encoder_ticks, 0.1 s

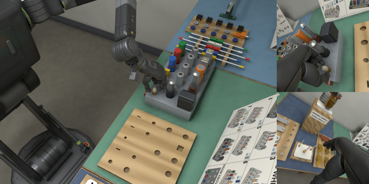R joints 111 75 -87 117 -105 84 -128, 443 -353 248, 0 0 -100, 98 -19 0, 96, tips 15 -12 123, 21 106 124, 4 106 125, -13 107 122, -28 104 102. L joints 107 54 -119 114 54 -79 107, 481 301 69, 0 0 -100, -77 -64 0, 12, tips 16 -28 124, 15 -66 125, 6 -43 74, -10 -40 66, -21 -39 59. Torso joints 309. Base. Camera 773 -259 807, -35 54 -77, 84 54 -1
3315,2899,1056,3375,854,3009,596,96,15,-12,123,21,106,124,4,106,125,-13,107,122,-28,104,102,3268,2665,694,3348,2668,1146,3264,12,16,-28,124,15,-66,125,6,-43,74,-10,-40,66,-21,-39,59,309,0,0,2048

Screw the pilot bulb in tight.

3315,2899,1056,3375,854,3009,596,96,15,-12,123,21,106,124,4,106,125,-13,107,122,-28,104,102,3268,2664,694,3347,2668,1146,3264,9,15,-32,124,15,-63,125,6,-44,75,-10,-40,66,-21,-39,60,309,0,0,2048
